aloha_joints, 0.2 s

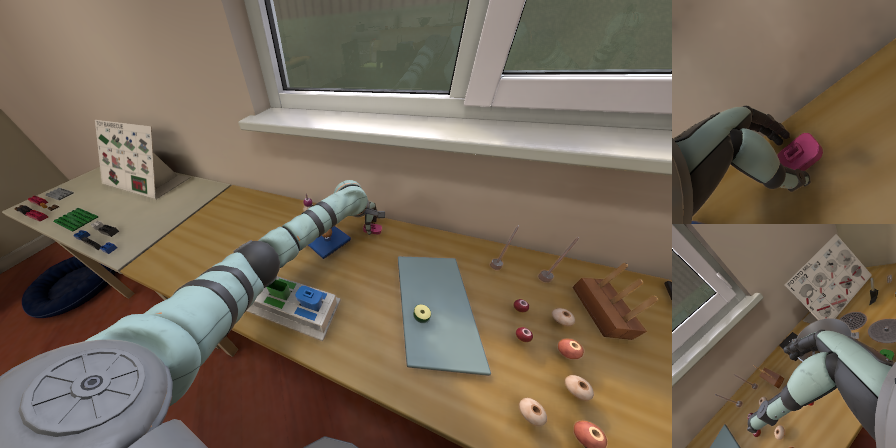R joints -9 48 69 140 -124 98 -111, 339 -406 343, 64 72 -29, 64 -70 -31, 81, tips 13 -10 103, 18 89 104, 3 90 105. L joints 60 34 -31 55 55 -65 51, 707 264 22, 2 -13 -99, -98 -17 0, 48, tips 13 -9 105, 18 -70 106, 4 -70 105. Torso joints 205. Base. Head 29 33. Camera 161 43 563, 62 41 -67, 48 -87 -9
[1.043, 0.601, -0.545, 0.952, 0.965, -1.128, 0.898, 0.60, 0.013, -0.009, 0.105, 0.018, -0.070, 0.106, 0.004, -0.070, 0.105, -0.156, 0.841, 1.211, 2.451, -2.159, 1.714, -1.936, 1.00, 0.013, -0.010, 0.103, 0.018, 0.089, 0.104, 0.003, 0.090, 0.105, 0.205, 0.000, 0.000, 0.000, 0.511, 0.583]

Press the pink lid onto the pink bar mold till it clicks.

[1.043, 0.586, -0.551, 0.931, 0.949, -1.106, 0.894, 0.60, 0.013, -0.009, 0.105, 0.018, -0.070, 0.106, 0.004, -0.070, 0.106, -0.156, 0.841, 1.211, 2.451, -2.159, 1.714, -1.936, 1.00, 0.013, -0.010, 0.103, 0.018, 0.089, 0.104, 0.003, 0.090, 0.105, 0.205, 0.000, 0.000, 0.000, 0.511, 0.583]
